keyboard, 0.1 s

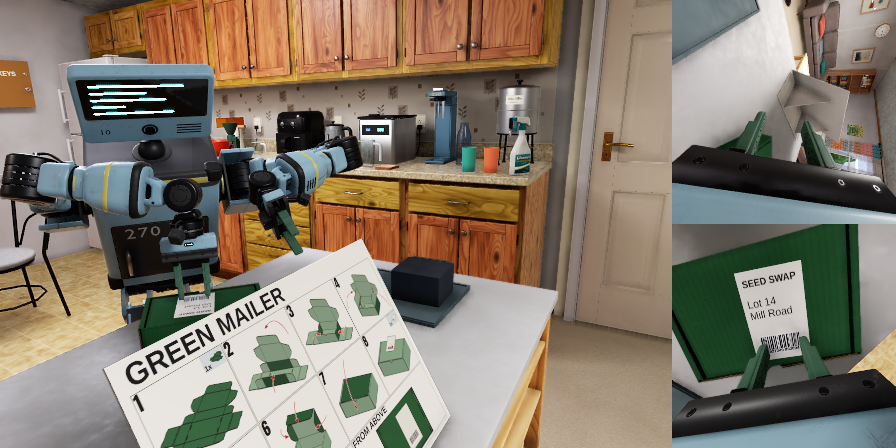R -315 379 920, 4 99 -13, -95 0 -30, 42. L -100 292 987, 44 44 -78, -6 -86 -51, 50. Base. Camera 469, -1 25 97, 100 3 0

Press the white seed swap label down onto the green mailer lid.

-
